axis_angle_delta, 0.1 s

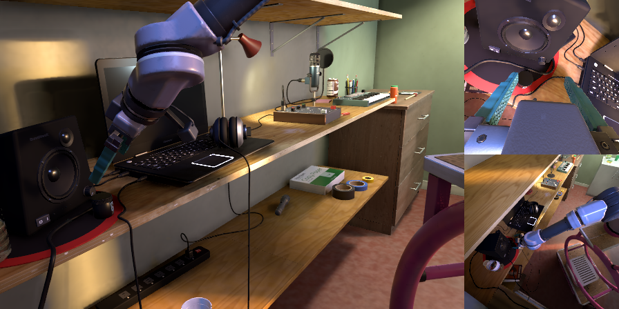R 374 756 1022, 47 53 -71, 88 -37 31, 80. Camera -236 602 1194, 96 -10 -28, -12 -99 -5

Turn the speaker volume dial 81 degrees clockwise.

position: 0.3 0.4 -0.4; rotation: -0.31 -0.62 0.72 0.7; gripper: 4.0
